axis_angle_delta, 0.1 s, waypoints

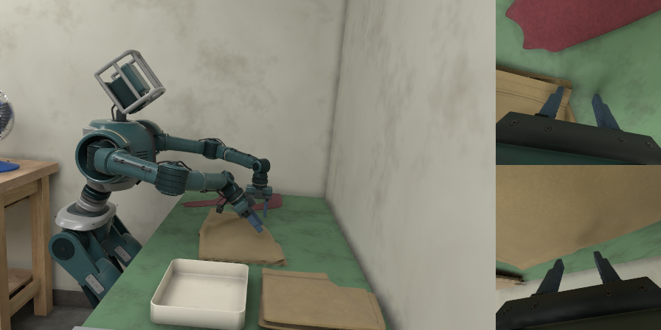R 581 -120 60, 66 0 -75, 0 100 0, 57. L 572 142 19, -1 -1 -100, 100 -1 -1, 54. Base. Camera 559 -1478 551, -3 98 -20, 100 4 7

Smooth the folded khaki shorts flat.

right position: 0.1 0.0 0.0; rotation: 0.89 0.33 -0.31 0.3
left position: 0.0 0.0 0.4; rotation: 0.07 -1.00 -0.01 0.5; gripper: 5.7
base: -0.1 0.0 0.0
